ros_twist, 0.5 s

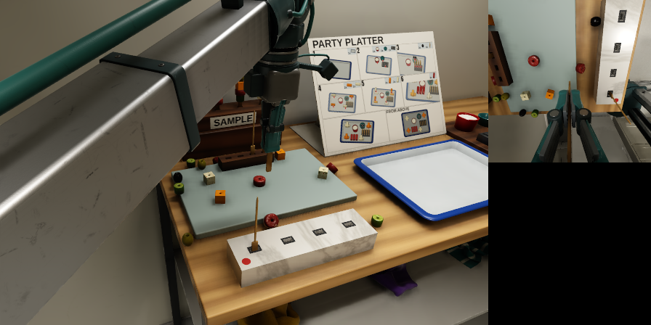R 538 -598 166, 0 0 -100, -100 2 0, 2. Base. Camera 70 -347 442, 79 -34 -52, -38 -92 3

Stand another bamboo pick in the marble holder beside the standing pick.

twist: {linear: {x: -0.156, y: 0.018, z: -0.100}, angular: {x: 0.01, y: 0.00, z: -0.02}}
gripper: {position: 0.000}
cmd_vel: {linear: {x: 0.000, y: 0.000}, angular: {z: 0.000}}
